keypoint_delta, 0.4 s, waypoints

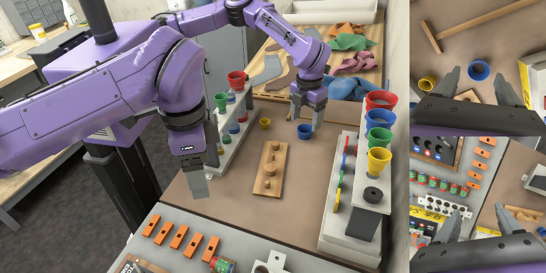R -67 348 324, 0 100 0, -6 0 100, 67. L 224 523 658, 0 100 1, 55 0 -84, 68. Base. Camera 583, -10 63 77, 99 16 0

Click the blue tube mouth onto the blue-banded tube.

R500500500500500500500499500 L502539500498499497498500497 B500500500
